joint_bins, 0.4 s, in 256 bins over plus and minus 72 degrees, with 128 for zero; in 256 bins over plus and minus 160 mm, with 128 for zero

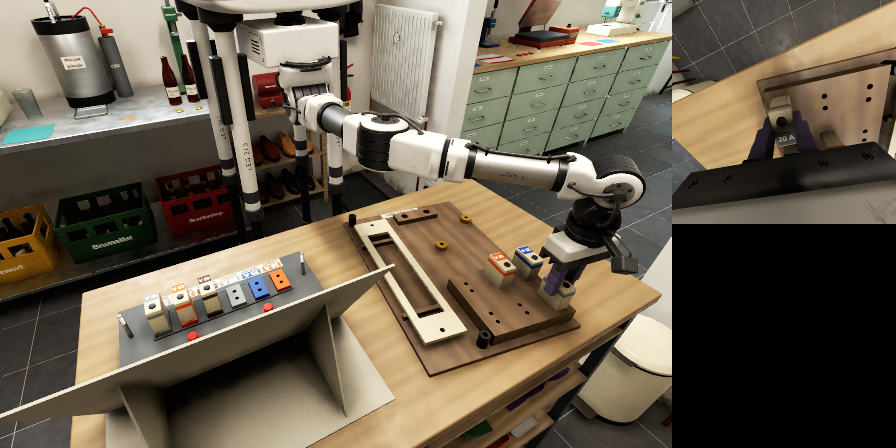R joints 9 94 -93 48 96 -91 51, 903 173 81, -1 1 -100, -22 -97 -1, 25. Torso joints 653. Base. Camera 1094 -418 579, -69 41 -60, 51 86 -1

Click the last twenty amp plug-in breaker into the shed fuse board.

131 133 130 132 131 124 129 0 132 128 128 128
